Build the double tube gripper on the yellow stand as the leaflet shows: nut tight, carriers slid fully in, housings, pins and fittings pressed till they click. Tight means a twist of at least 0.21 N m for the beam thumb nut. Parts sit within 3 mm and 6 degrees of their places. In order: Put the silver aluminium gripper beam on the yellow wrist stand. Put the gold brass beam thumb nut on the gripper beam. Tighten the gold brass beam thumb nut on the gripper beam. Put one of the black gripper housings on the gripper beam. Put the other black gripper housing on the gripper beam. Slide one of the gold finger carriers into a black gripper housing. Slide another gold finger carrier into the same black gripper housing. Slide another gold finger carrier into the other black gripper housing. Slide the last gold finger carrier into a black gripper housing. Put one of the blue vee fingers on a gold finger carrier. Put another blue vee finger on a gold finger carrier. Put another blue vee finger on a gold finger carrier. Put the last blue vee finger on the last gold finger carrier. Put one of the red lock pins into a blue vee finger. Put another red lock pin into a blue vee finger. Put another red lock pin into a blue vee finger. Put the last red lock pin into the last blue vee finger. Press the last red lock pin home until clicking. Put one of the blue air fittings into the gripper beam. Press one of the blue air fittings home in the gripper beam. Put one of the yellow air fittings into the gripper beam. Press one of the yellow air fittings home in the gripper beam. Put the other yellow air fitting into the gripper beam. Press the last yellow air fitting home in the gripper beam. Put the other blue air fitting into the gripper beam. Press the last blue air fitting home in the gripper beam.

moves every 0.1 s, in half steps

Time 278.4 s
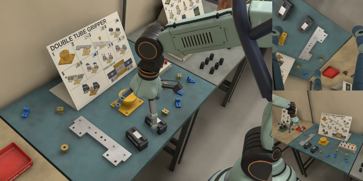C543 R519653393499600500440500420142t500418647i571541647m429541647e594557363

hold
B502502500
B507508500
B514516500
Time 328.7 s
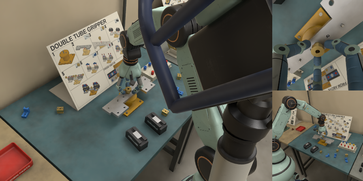C543 R509695461500600500404500528033t500475647i521512646m478512647e540579400

R500500500500392500500
R500500500498392501500
R500500500498390501500
R500500500500390500500
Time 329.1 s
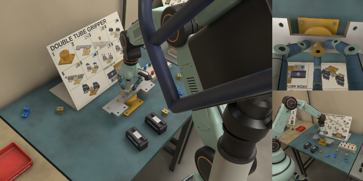C543 R509695461500600500409500458033t500475647i521512646m478512647e540579400

R500500500500392500500
R500500500500392500500
R500500500498392501500
R500500500498390501500
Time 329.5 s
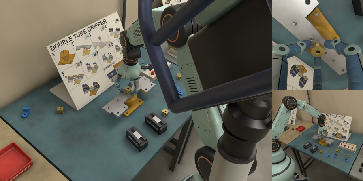C543 R509695461501600500477500403033t500475647i521512646m478512647e540579400

R500500500500398500500
R500500500501436502500
hold
R500500500500498500500
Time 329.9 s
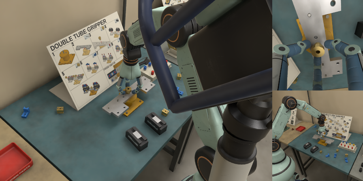C543 R509695461500600500516500401033t500475647i521512646m478512647e540579400

Rt500505500i496498500m506497499
hold
R500500500500500500500t500505500i496498500
Rt500505500i496498500m501500500
Rt500501500i498499500
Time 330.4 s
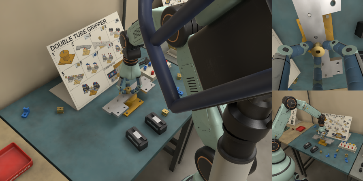C543 R509695461500600500516500401024t500481647i518510647m482510647e540579400

Rt500507496i491494495m511494495
Rt500513493i483490490m519489490
Rt500515493i482489489m520489489
R500498500500508500500
R500498500500544500500
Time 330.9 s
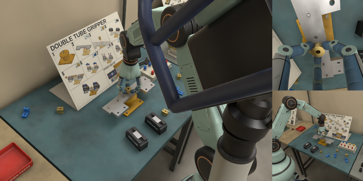C543 R508696461500600500513500401021t500482646i516509646m484509646e540579400

R502498499500584500500
R502498499502606499500t500515493i480490489m519489489
R500498500501608497500t500517492i478489487m521488487
R500498500500608500500t500519490i476487484m524486484
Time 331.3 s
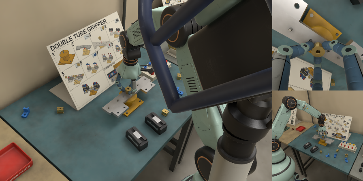C543 R509696461501600500437501422020t500482646i517509646m484509646e540579400

R500498500500608500500t500519489i475486483m525486483
R500498500500608500500
R499498498502610499500
R499498498502608499500
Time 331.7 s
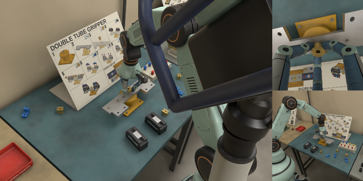C543 R509696461500600501400500492020t500482646i517509646m484509646e540579400

R500498500500606500500
R500498500500608500500
R500498500500608500500
R498498501500608500500
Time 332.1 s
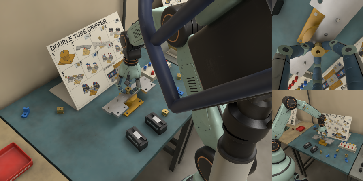C543 R509696461500600500419500558020t500482646i517509646m484509646e540579400

R498498501502606499500
R498498501502588499500
R498498501500568500500i474488484m524487484
R498498501500560500500
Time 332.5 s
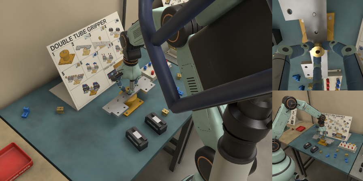C543 R509696461500600500477500597020t500482646i516509646m484508646e540579400

R498498501500558500500
R498496501502558499500
R499496503502558499500
R499498503500558500500
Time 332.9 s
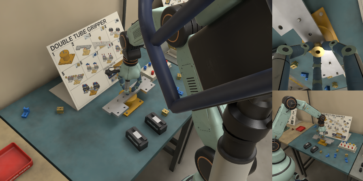C543 R509696461500600500521500598020t500482646i516509646m484508646e540579400

R499498503500558500500
R501496502502558499500
R501496502502558499500
R499498503500556500500
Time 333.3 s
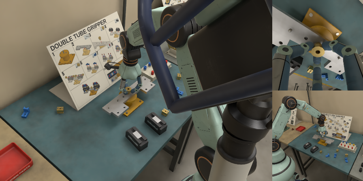C543 R509696461501600500560500580020t500482646i516509646m484508646e540579400

R501496502500558500500i476486484m525488484
R501496502502558499500
R501498502502554499500
R501496502500534500500
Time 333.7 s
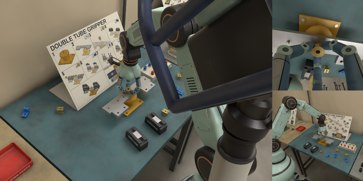C543 R509696461501600500585499553020t500482646i516509646m484508646e540579400

hold
hold
R501496502502524499500
R501496502502548499500
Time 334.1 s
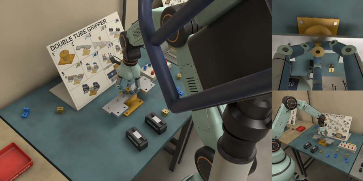C543 R509696461501600500593499536020t500482646i516509646m484508646e540579400

R501496502500556500500
R501496502500556500500
R501496502502558499500
R501496502502558499500
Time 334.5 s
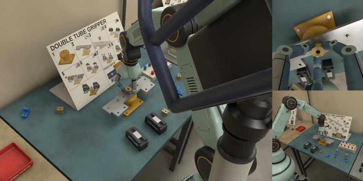C543 R508696461500600500600500494020t500482646i516509646m484508646e540579400

R501496502500558500500
R501496502500558500500
R501496502502558499500
R501496502502558499500
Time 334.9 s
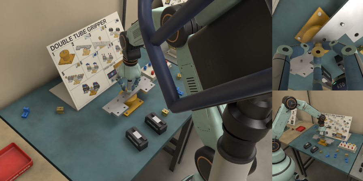C543 R508696461500600500590500457020t500482646i516509646m484508646e540579400

R503496501500558500500
R503496501500554500500
R501496502500534500500
hold
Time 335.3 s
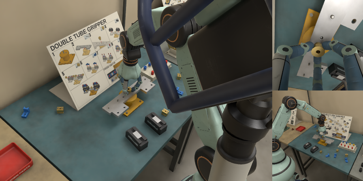C543 R508696461500600500569500427020t500482645i516509646m484509646e540579400

hold
Rt500515493i480490489m520491489
Rt500505498i493496497m507497497
Rt500499500i501500500m499500500
Rt500497500i503501500m498501500
Rt500496499i503502499m497501499
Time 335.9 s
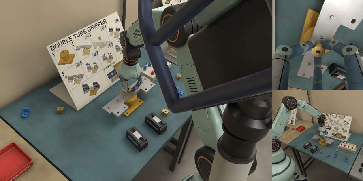C543 R508695461500600500569500427025t500480646i518510646m482510647e540579400

R500500500
Ri501501500
hold
R502500499500492500500t500499501i501500501m499501501
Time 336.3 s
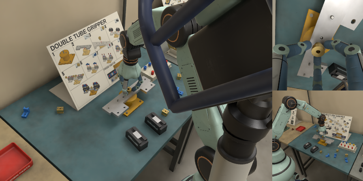C543 R508695461500600500569500428029t500477645i520512646m480511646e540579400

R502500499500454500500i501501501
R500500500500414500500t500498502m499502501
R500502500500396500500t500499501i501501500m499501500
R500500500500392500500t500499500
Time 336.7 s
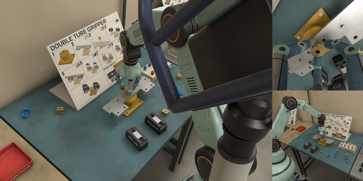C543 R509696461500600500596500473033t500476647i521512647m479512647e540579400

R500500500498392501500
R499500498498392501500
R500500500498392501500
R500500500500392500500
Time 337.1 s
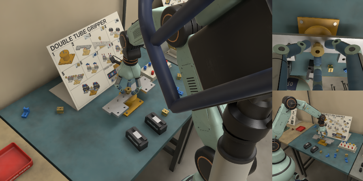C543 R509695461500600500586500551034t500475646i522513646m479512646e540579400

R500500500500392500500
R500500500498392501500
R500500500498390501500
R500500500498390501500
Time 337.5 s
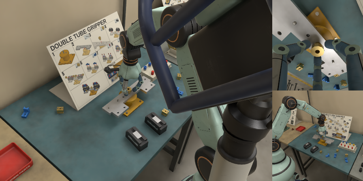C543 R509696461501600500521500598034t500475646i522513646m479512646e540579400

R500500500498392501500
R500500500498392501500
R500500500500392500500
R500500500501390502500
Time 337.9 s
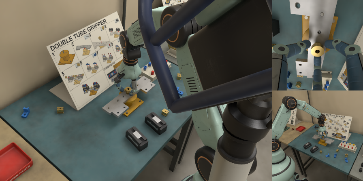C543 R509696461501600500452500588034t500475646i522513646m479512646e540579400

R500500500498392501500
R500500500498390501500
R498500501500392500500
R500500500500390500500
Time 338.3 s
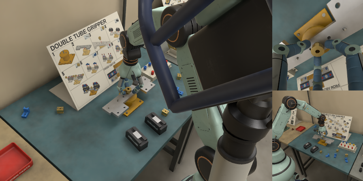C543 R509696461500600500401500515034t500475646i522513646m478512646e540579400

R500500500498390501500
R500500500498392501500
R500500500500392500500
R500500500500392500500
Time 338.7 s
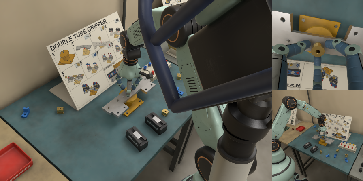C543 R509696461500600500422500438034t500475646i522513646m478512646e540579400

R500500500500392500500
R500500500498392501500
R500500500498392501500
R500500500500398500500
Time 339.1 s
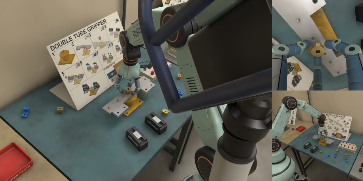C543 R509696461501600500491500400034t500475646i522513646m478512646e540579400

R500500500501436502500
hold
R500500500500496500500
Rt500504500i496498500m504498500
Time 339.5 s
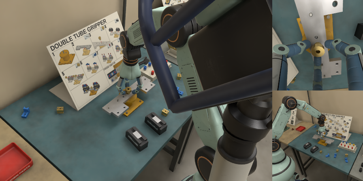C543 R509696461500600500520500402034t500475646i522513646m478512646e540579400

hold
Rt500504500i496498500m504498500
Rt500504500i496497500m504498500
Rt500504500i499499500m504498500
Rt500504500i501500500m499500500
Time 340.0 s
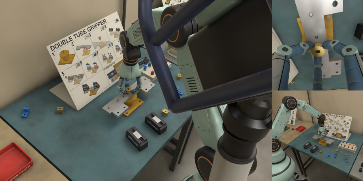C543 R508696461500600500520500402025t500481647i518511647m482510647e540579400

Rt500504498i493496497m506496497
Rt500511494i483490491m516491491
R500500500500504500500t500514492i479488488m520488488
R500498500500524500500
R500498500500546500500t500514493
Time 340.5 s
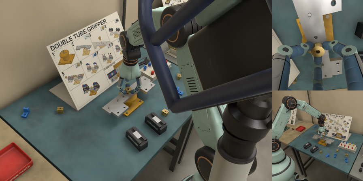C543 R508696461500600500513500401021t500482646i516510646m484510646e540579400

R500498500500556500500m519488489
R500498500500556500500t500515493i480488488
R500498500500556500500m520488488
R500498500502558499500t500516492i479488487
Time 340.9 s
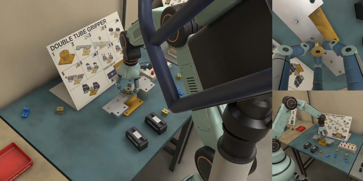C543 R508696461500600500471500404021t500482646i516509646m484510646e540579400

R500498500502558499500i478488487m520487488
R500498500500556500500m520486487
R500498500500556500500t500517491i477488486
R500498500500556500500i477487486m521486487
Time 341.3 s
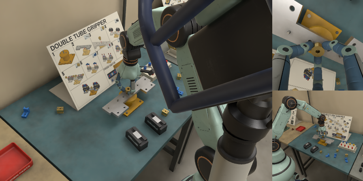C543 R508696461500600500434500425021t500482646i516510646m485510646e540579400

R500498500500558500500t500518491m522486486
R500498500500558500500
R500498500500556500500t500519490i476486485m522485485
R500498500500556500500i476486484m523485485
